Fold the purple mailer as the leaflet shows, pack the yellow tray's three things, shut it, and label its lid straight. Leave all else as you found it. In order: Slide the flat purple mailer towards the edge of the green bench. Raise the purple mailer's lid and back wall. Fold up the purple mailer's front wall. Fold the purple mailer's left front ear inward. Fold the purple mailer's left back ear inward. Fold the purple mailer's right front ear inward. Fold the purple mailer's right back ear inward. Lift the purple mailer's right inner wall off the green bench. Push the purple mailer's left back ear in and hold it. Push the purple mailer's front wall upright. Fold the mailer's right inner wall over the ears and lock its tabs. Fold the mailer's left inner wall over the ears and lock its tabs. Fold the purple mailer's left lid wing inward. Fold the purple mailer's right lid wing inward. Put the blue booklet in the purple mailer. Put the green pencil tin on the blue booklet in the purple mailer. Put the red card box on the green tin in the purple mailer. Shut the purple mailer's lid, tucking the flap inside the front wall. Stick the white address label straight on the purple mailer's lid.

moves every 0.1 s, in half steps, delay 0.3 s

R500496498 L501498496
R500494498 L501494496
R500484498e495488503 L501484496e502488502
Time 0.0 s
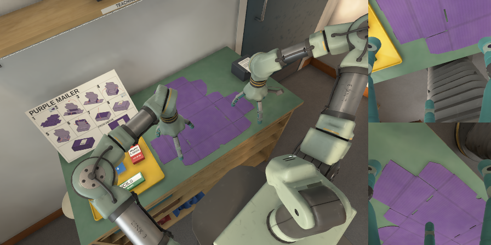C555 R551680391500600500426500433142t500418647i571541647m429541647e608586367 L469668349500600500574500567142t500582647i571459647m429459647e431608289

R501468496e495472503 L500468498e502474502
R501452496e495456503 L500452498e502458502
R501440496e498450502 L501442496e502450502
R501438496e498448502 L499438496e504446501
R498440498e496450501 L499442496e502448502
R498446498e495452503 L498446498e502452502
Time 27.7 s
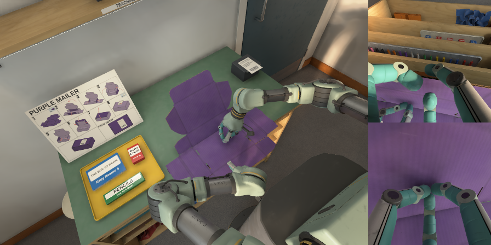C555 R520706368468593480409464481004t500492645i510505647m490505646e609648374 L529714325495591540455534417009t500500646i517491608m483491608e465648285

Rt500483506 L498448511451516500500
Rt500483506 L494440517447520495500
L488434526455522486500t500498499
Rt500481507 L481438533467522474500
L474444541477522469500
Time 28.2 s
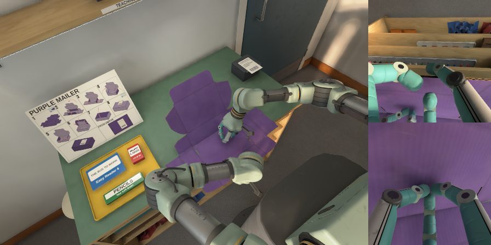C555 R520706368468593480409464481004t500491645i510505647m491505646e609647374 L528708325497598520449516415011t500503649i517491608m483491608e465639291

Rt500480507 L470454545488518471500t500495497
Rt500480507 L468464546505514482500t500494497
Rt500480507 L468478546517508492500t500494496
L470490545522502499500t500495497e485518474
L471500543520496498500
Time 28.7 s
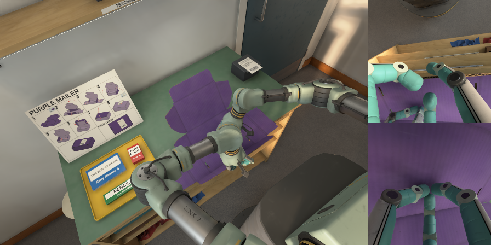C555 R519706368467593481409464481005t500491645i510505647m491505646e609647374 L524697331517599498439508422011t500502648i517491608m483491608e460626292

L474508538517490496500
L475512532513486494500
L482516524510486495500
L487514518508488495500
Lt500499500
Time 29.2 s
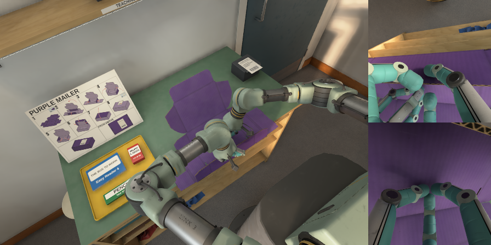C555 R519706368467593481409464481005t500491646i510505647m491505646e609647374 L518696341520597511440521423010t500499646i517491608m483491608e457629286

L497504505t500500501
Lt500501501
hold
Lt500502501
hold
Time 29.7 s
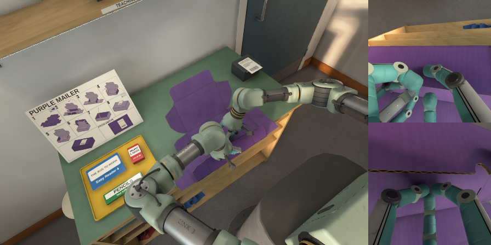C555 R519706368467593481409464481005t500491646i510505647m491505646e609647374 L516698343522596516446526420011t500497645i517491608m483491608e456632283

Rt500480507 Lt500502501
L489498491499504502500t500503502
L463492469495510504500
L453486451491516506500t500503502
L473484445487520506500t500503501
R509512494499500497500 L504488448483520501500t500503501
L520498449478514493500
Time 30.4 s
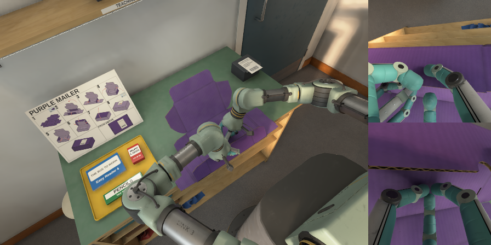C555 R519706368467592481409464481005t500491645i510505647m491505646e609647374 L515697342522596515444525421010t500499646i517491608m483491608e455631281

L508510442480508487500
R508514495 L472522428487506483500
L432526420495506478500t500499500
L397522423500508474500
L391514441503508473500t500498499
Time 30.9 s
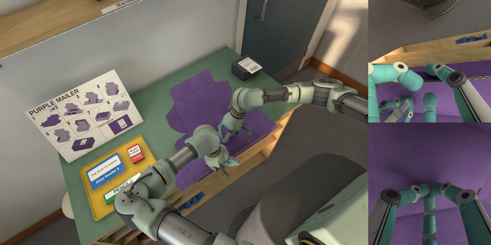C555 R519706368468593481409464481005t500490646i510505647m491505646e609647374 L512696328526597499435517426010t500502647i517491608m483491608e452628278

Rt500481507 L407502468504508479500
R508514495 L436492497504504486500
L458486526509498494500
L471482546511492497500
Rt500482507 L481482557517490499500
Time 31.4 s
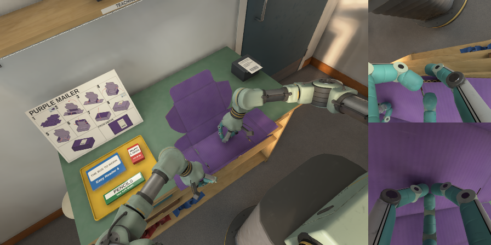C555 R519706368468593481409464480006t500489646i510505647m491505646e609647374 L492700315543590497435529430009t500500647i517491608m483491608e444631253

L493484560520488498500
L508486559521486497500
Rt500483506 L521486556519488496500
L536486551517496496500
L548486544512502496500
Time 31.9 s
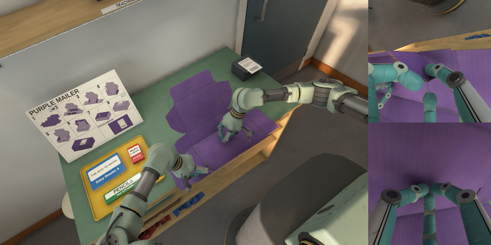C555 R519706368468593481409464481005t500490646i510505647m491505646e609647374 L487697326545589510440538430009t500500647i517491608m483491608e444631253

L558488536509506496500
L564490526508508495500
Rt500483506 L569496515507510497500
L573502504507510497500t500498499
Rt500484506 L574510492505510496500
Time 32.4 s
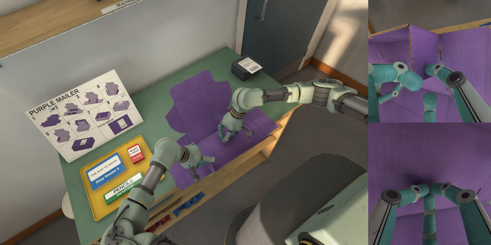C555 R519706368468593481409464481005t500490646i510505647m491505646e609647374 L496694336548585520443548433010t500501647i517491608m483491608e446634258

L566516482505508496500
L554518477
L538514481
L522508488
Lt500501500
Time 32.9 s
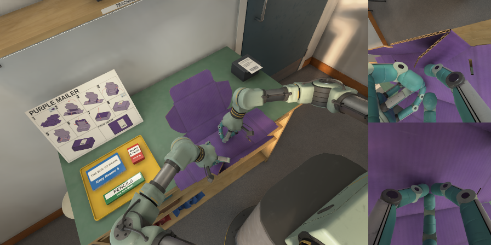C555 R519706368468593481409464481005t500490646i510505647m491505646e609647374 L511696336552583520439552440010t500499646i517491608m483491608e448638262

hold
Lt500501501
hold
Rt500484505 Lt500501501
hold
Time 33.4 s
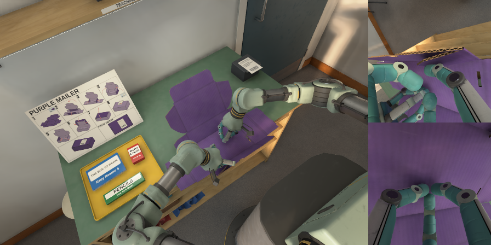C555 R519706368468593481409464481005t500490646i510505647m491505646e609647374 L514698334552583520439552440010t500499646i517491608m483491608e449641262

hold
hold
Lt500502501
L503498499
Rt500485507
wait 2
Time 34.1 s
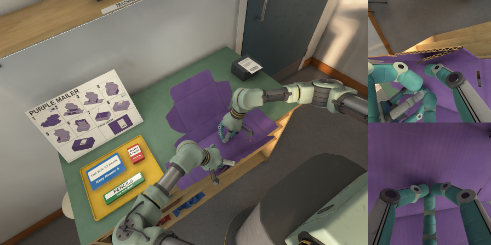C555 R520706368468593481409464481005t500490645i510505647m491505646e609647374 L514698334552583520439552440009t500500647i517491608m483491608e449641262

hold
L487486501
L470476502499498502500
L443466504495494504500
L424470497492490505500t500500499
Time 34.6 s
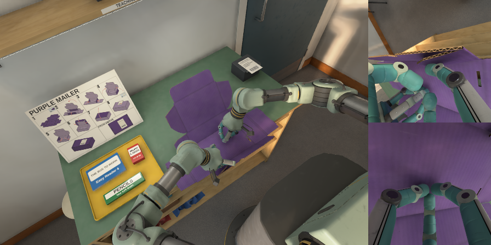C555 R520706368468593481409464481005t500490646i510505647m491505646e609647374 L514698334552583520439552440009t500501647i517491608m483491608e449641262

L414478483491486506500
L410492470494486506500t500499500
L396506477504482505500
L381518494514478504500
L373524514522474502500
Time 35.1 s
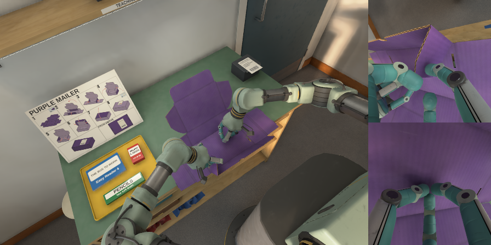C555 R520706368468593481409464481005t500490646i510505647m491505646e609647374 L500692333548585519442548434009t500501646i517491608m483491608e446634258

Rt500485506 L374528532524474503500
L385528555524476503500
L397530577521478504500
L410530595521480504500
L424530599518482504500
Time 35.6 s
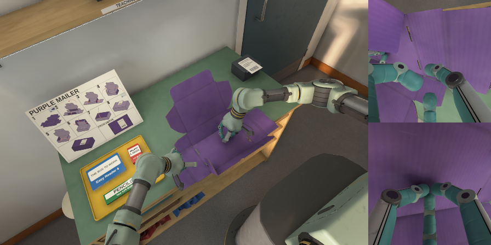C555 R520706368468593481409464481005t500490646i510505647m491505646e609647374 L476696334543583535451554431009t500500647i517491608m483491608e443635244

L475518596515486502500
L529506585511490502500
Rt500485505 L556490550
L547480511503496502500
L535472475501492503500e483480470
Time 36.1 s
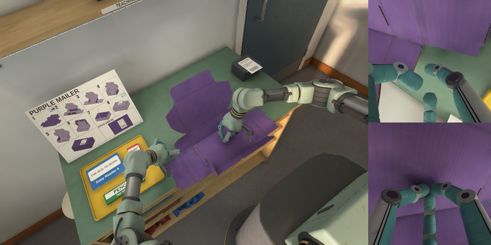C555 R520706368468593481409464481005t500490646i510505647m491505646e609647374 L457703355534577553461564434009t500500647i516491608m483491608e448643254

Rt500485506 L536470459500486500500e478474456
L545470455500482500500
L553472460500480500500t500500499
L560476472500480500500
L565478487498478499500
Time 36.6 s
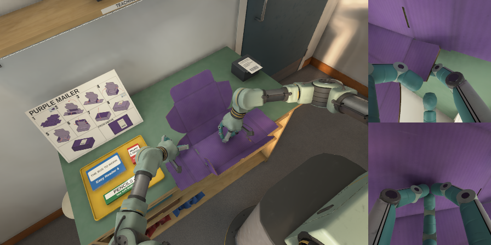C555 R520706368468593481409464481005t500490645i510505647m491505646e609647374 L466699355530577557465564432009t500500647i516491608m483491608e447641253

L567480502498476499500
Rt500485507 L566482515500474500500
L563486528501472498500
L558488539501470498500t500499500
L552496552501470498500
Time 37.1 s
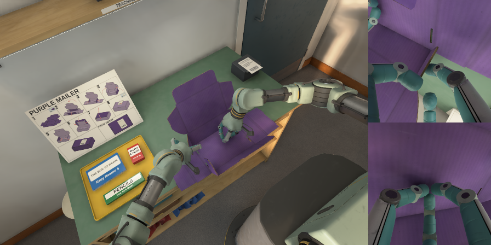C555 R520706368468593481409464481005t500490645i510505647m491505646e609647374 L477694351521577561475564427009t500500646i516491608m483491608e445639248

L545504559500470500500
L535514565500472500500
L524522563500474500500
L513524555500480500500
L507524542500488500500
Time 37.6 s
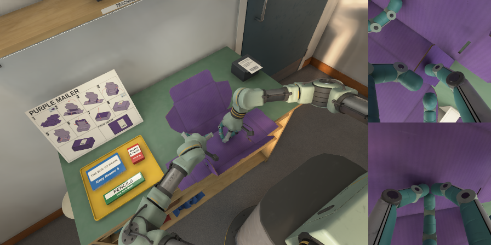C555 R520706368468593481409464481005t500490646i510505647m491505646e609647375 L490693361506576564493564424009t500500647i517491608m483491608e451646261

L501514524
Rt500485505 L501506510
hold
hold
Rt500485506
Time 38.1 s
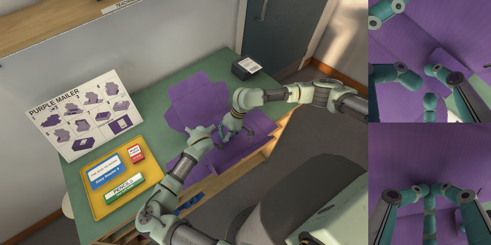C555 R520706368468593480409464481005t500490646i510505647m491505646e609647374 L492698371499577564502564423009t500500646i517491608m483491608e459652272

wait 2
L495486485500504500500
L486472470500510500500
L472462447500522500500
L457462433500532500500
L440474429500540500500
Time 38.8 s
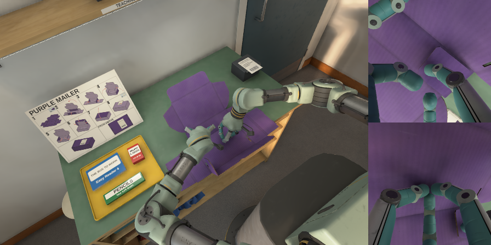C555 R520706368468593480409464481005t500490645i510505647m491505646e609647374 L492697370499576564501564424009t500499646i517491608m483491608e458651272

R505508496 L431480437500540500500
R509484496 L449452456498530499500
R519452496 L483418475497520498500
R540414497498500499500t500488505 L544414494493518496500
R563388497496498500500t500502500 L596442506489524495500
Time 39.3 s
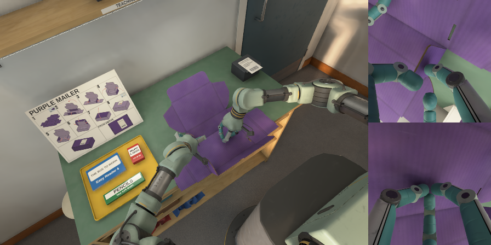C555 R520706368468593481409464481005t500490646i510505647m491505646e609647374 L480691357515577562482564426009t500499646i517491608m483491608e448641256

R596398497492494497500t500510496 L629476513483532497500
R625424496488492493500t500511495 L634500516478538501500
R644448496485490490500t500507497 L619532518471546508500
R650460495485488490500 L601562516465552514500
R651480496485488490500e620480486 L574594514469546516500
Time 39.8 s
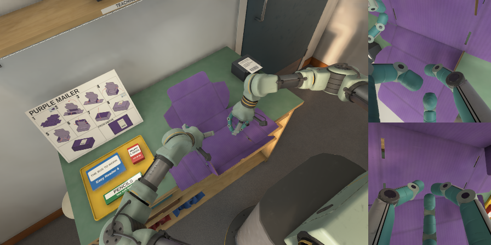C555 R532688367470593478408465480009t500484649i510505647m491505646e618637380 L495679356528580552470559425009t500499646i517491608m483491608e445632260

R650502498485488490500 L553608510475536513500
R642536500486490491500 L529606502487520509500
R628562503488490493500 L513586499
R605570502492492495500 L502564497500502500500
R579560502494494494500 L498542496
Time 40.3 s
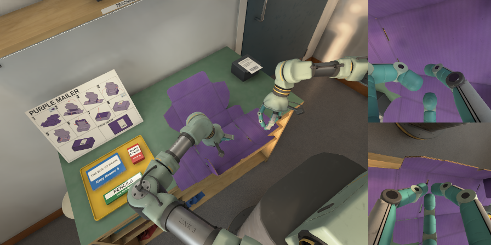C555 R565683367479591465408469476006t500488647i510505647m491505646e645630379 L513697359533592523441539429009t500499646i516491608m483491608e457634284

R547534501 L499522497
Lt500502501
Lt500505503
Lt500506504
R498498499 Lt500507504
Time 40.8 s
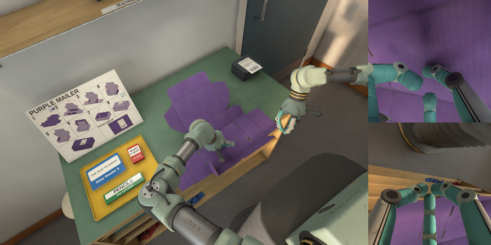C555 R585695367484590460408471473006t500488647i510505647m491505646e661632372 L514708359533592521439538430012t500495644i517491608m483491608e461642285

Lt500508505
Lt500509505
R498498499 Lt500510506
Lt500511506
L499504497t500512507
Lt500512507
Lt500513507
Lt500514507
hold
Rt500503500m500500501 Lt500515507
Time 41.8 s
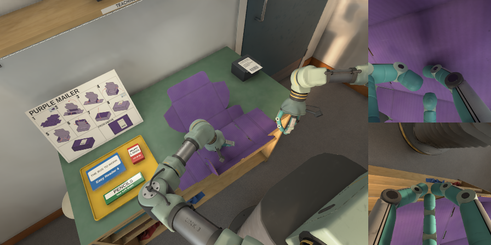C555 R585695368484590460408471473006t500488647i510505647m491505646e661633372 L514708359534592522439539431011t500496645i517491608m483491608e462642285

Rt500512499i498500502m499501503 Lt500515507
Rt500530493i501504506m498501505 Lt500516507
Rt500536487i508509509m492504508
Rt500532484i502504505m492503506 Lt500516508
Rt500516490i497500501m500499502 Lt500516508
Rt500506496i497499500 Lt500517508
